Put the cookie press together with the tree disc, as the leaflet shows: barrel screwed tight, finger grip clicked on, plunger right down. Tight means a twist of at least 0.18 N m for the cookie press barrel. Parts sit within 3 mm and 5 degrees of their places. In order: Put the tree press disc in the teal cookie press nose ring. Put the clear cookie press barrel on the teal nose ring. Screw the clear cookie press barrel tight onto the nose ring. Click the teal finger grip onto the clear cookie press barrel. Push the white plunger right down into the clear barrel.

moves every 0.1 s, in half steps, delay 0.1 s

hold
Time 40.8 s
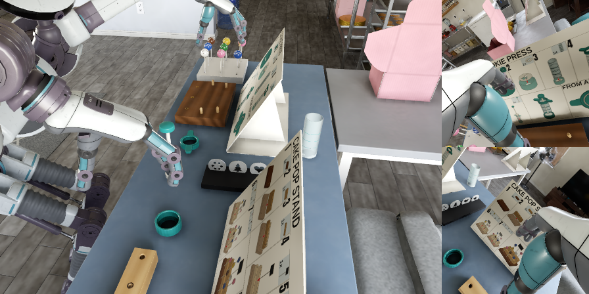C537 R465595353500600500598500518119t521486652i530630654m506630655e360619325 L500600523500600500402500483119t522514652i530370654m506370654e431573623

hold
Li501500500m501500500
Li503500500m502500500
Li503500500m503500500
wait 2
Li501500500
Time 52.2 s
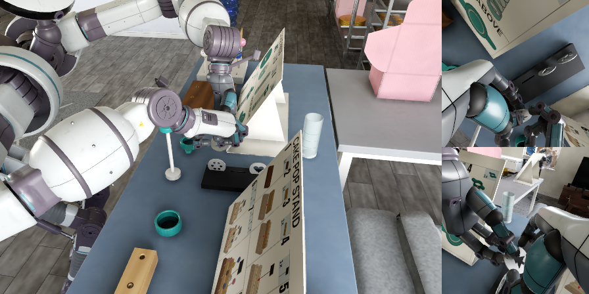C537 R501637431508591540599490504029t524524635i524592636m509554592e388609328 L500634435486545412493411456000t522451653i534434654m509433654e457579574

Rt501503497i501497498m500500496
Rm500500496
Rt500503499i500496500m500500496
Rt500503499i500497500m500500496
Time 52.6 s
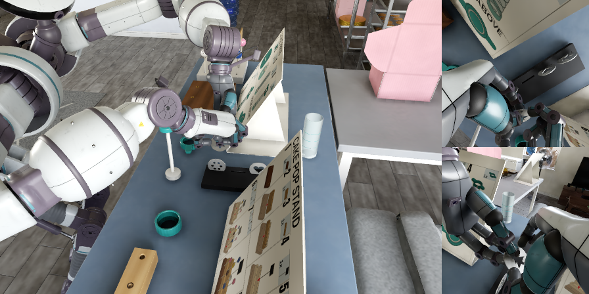C537 R501637431508591540599490504026t524526633i525590634m509554586e388609328 L501634435486545412493411456000t522451653i534434654m508433654e457579574

Rm500500496
Rt500504499
Rt500503499m500501498 Lt501495499i499503499m500502500
Lt500498500i500501500m500501500
Lt500501500i500499500m500499500
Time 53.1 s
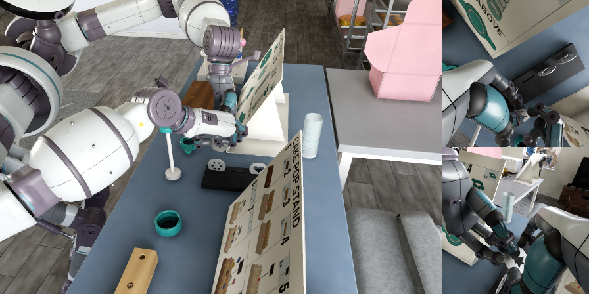C537 R501637431508591540599490504025t524526633i525590635m509555581e388609328 L501634435486545412493411456000t522451653i534434654m509433654e457579574

hold
Lt500501499m500499499
Lt500501500i500499500m500499500
Lt500503500i500497500m500497500
Lt500506500i500492499m500494500
Lt500505500i500493500m500495500
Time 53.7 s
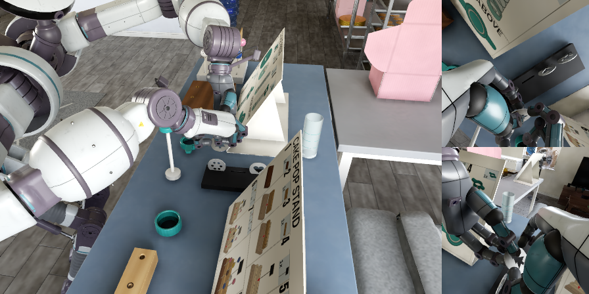C537 R501637431508591540599490504025t524527633i525590635m509555581e388609328 L500634435486545412493411456004t521454653i534431654m509430654e457579574

hold
L500500503t500502501m500498501
L502496511t500505500i500496500m500495500
L503490524t500504500
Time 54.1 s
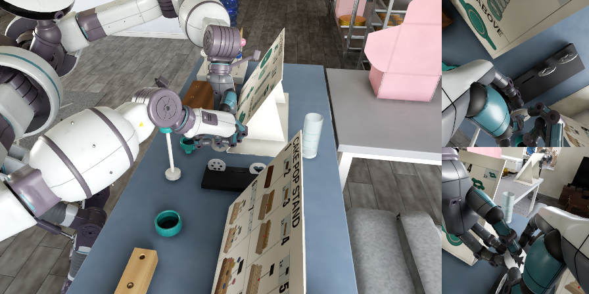C537 R501637431508591540599490504025t524527633i525590635m509555581e388609328 L501634435486545412493411456014t521459653i534424655m509425654e457579574

L507482539t500503500
R500500500 L506478551
R494502491497496500500 L498476562e481488555
R486506478494492501500 L487476570e474482565
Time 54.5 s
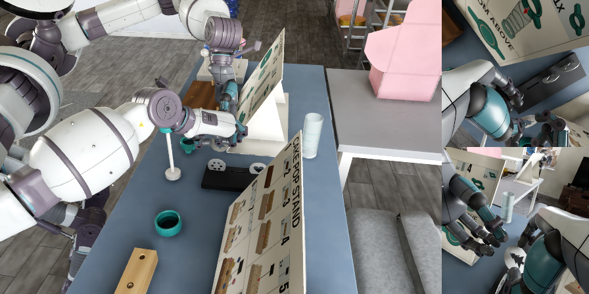C537 R501637431508591540599490504025t524527633i525590635m509555581e388609328 L502630444486545412493411456022t521463653i534421654m509421654e455578581

R478508465490488500500 L475478580
R471510455487486501500 L463478587
R469512451487484501500e457508491 L457480592
R467514450487484501500e453506494 L454482592
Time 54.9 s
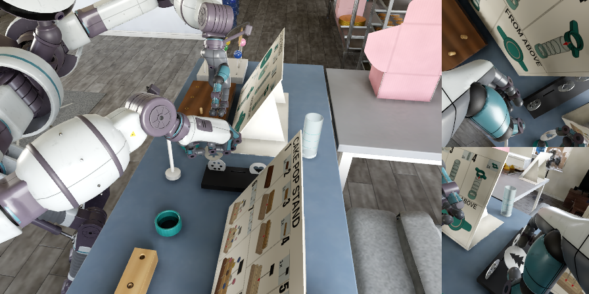C537 R496639422504594533599490514025t524527633i525590635m509555581e382612327 L496625462487545412493410456022t521463653i534421654m509421654e449576597

R467516447484482501500 L454482592
R467516447484482501500 L455482591e446498582
R467516447486482500500 L457482592e440494580
R466516448486482500500 L454480592
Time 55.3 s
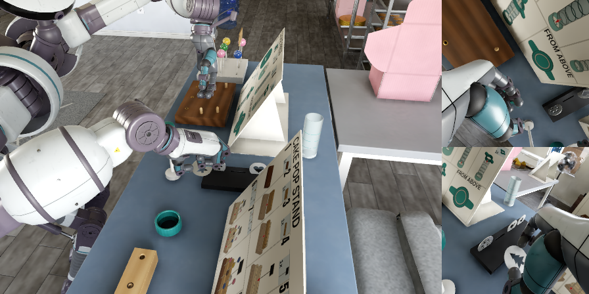C537 R489643411501597524596492527025t524527633i525590635m509555581e371614325 L486621482487544411493410456022t521463653i534421654m509421654e437575616

R466514448486482500500 L453482594
R467514447487484498500 L455482594
R467516447485484497500 L455482594e427506571
R467516447485482497500 L455480591e422502568
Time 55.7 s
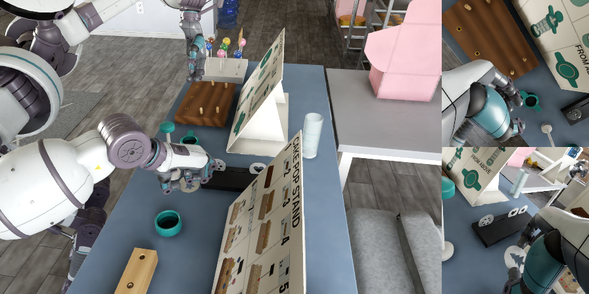C537 R482646399501599514591493540025t524527633i525590635m509555581e361617325 L476617502487544411493410456022t521463653i534421654m509421654e423576633

R466514448487482498500 L455480591
R467514450487484498500 L456482589
R473512456488486496500 L461484578
R478510465490488497500 L470488562
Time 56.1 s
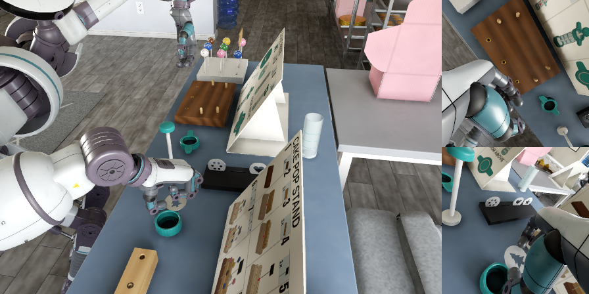C537 R475649387503600504585495552025t524527633i525590635m509555581e351621326 L467613521487545411493411456022t521463653i534421654m509421654e406578647

R488506479 L484494533
R496504492 L497498510
hold
hold
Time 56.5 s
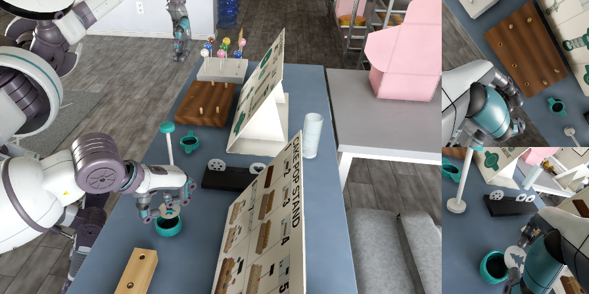C537 R472651383504600501583496555025t524527633i525590635m509555581e346622327 L463612527486545412493411456022t521463653i534421654m509421654e399581652

R498508506
R494516508499500502500
R492526511e494494501
R492532511498500503500e491490499
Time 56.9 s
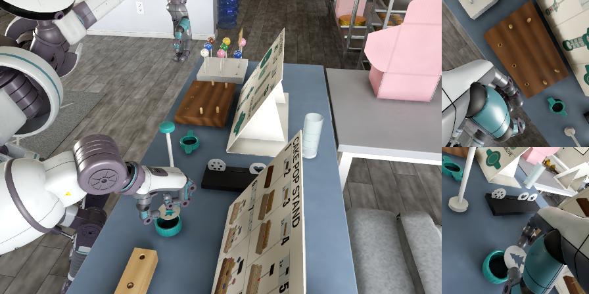C537 R472653384503600500583497555025t524527633i525590635m509555581e346622327 L463612527486545412493411456022t521463653i534421654m509421654e399581652

R492534511 Le498494499
R493530510
R497522505
R500516500498500499500
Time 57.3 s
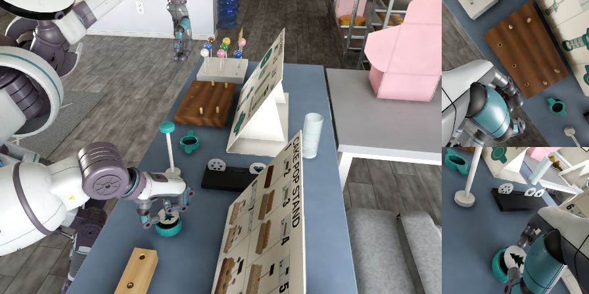C537 R470660387502600499583499555025t524527633i525590635m509555581e345620327 L464612527486545412493411456022t521463653i534421654m509421654e399580652

R500510500
R500504500t500502500
Rt500501500i500499500
Rt500499500i500501500
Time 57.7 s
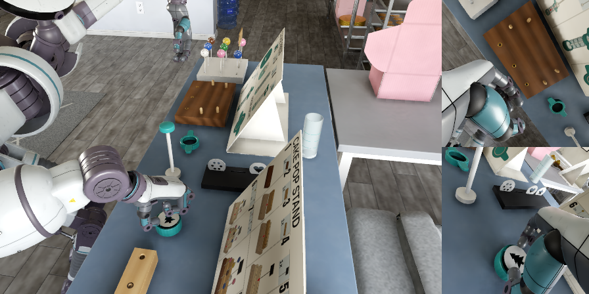C537 R470661387502600499583499555025t524526634i525590635m509555581e344621327 L464612527486545412493411456022t521463653i534421654m509421654e399580652

hold
Rt500498500i500502500
hold
Rt500498501i499502501
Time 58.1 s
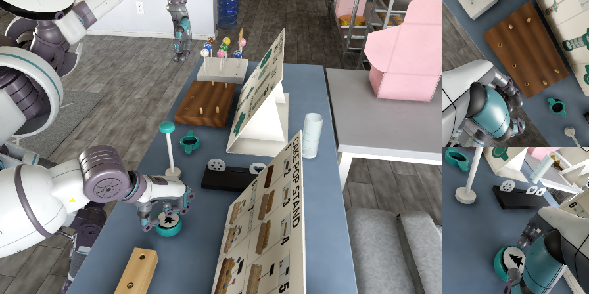C537 R470661387502600499583499555028t524525634i525591635m509555581e344621327 L464612527486545412493411456022t521463653i534421654m509421654e399580652

Rt500498501m500499504
Rm500500507
Rm500500508
Rm500500507
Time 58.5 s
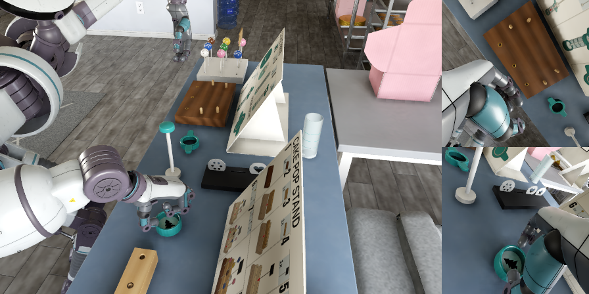C537 R470661387502600499583499555030t524523634i524593636m509554586e345621327 L464612527486545412493411456022t521463653i534421654m509421654e399580652

hold
Rm500500503
R500498500
R500484500
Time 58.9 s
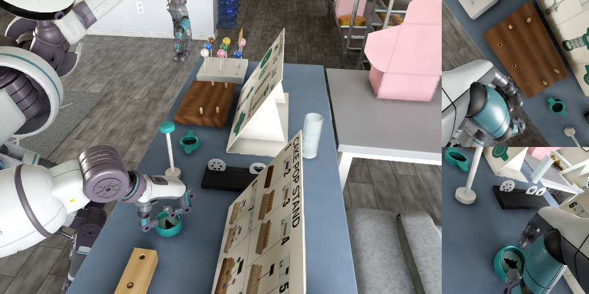C537 R470661387502600499583499555030t524523634i524593636m509554592e345621327 L464612527486545412493411456022t521463653i534421654m509421654e399580652

R500470500
R500460500
R500460500
R500474500
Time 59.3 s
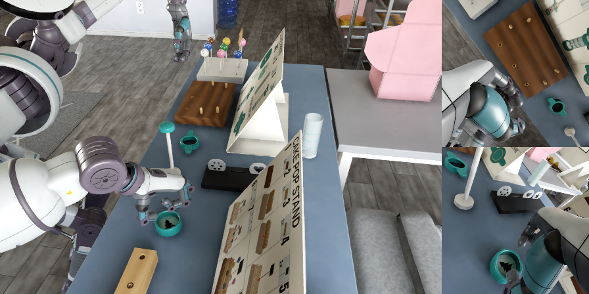C537 R470655387502600499583499555030t524523634i524593636m509554593e345621327 L464612527486545412493411456022t521463653i534421654m509421654e399580652

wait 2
R500500500
hold
Rt500498504i500505506m500500505
Rt500489514i502516516m499503525
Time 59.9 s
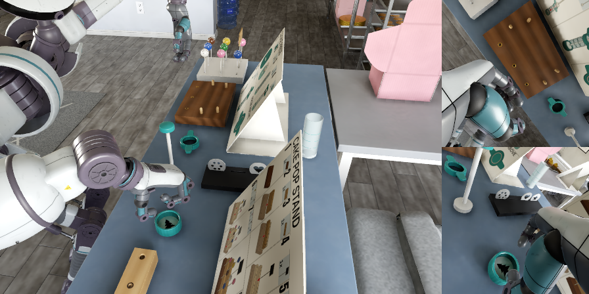C537 R470653387502600499583499555030t524523635i524593636m509554593e346621327 L464612527486545412493411456022t521463653i534421654m509421654e399580652

Rt501475518i506528517m498528550
Rt499468512i508529510m500566553
Ri507515503m502564534
Rt498489499i504505500m503542511
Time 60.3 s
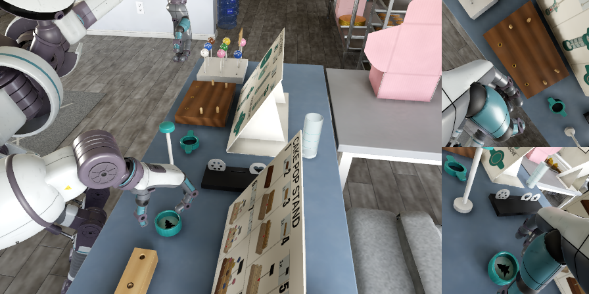C537 R470653387502600499583499555098t524494653i531627654m507598652e346621327 L464612527486545412493411456022t521463653i534421654m509421654e399580652

Rt498496499i502502499m501521500
Ri501503499m500510499
hold
hold
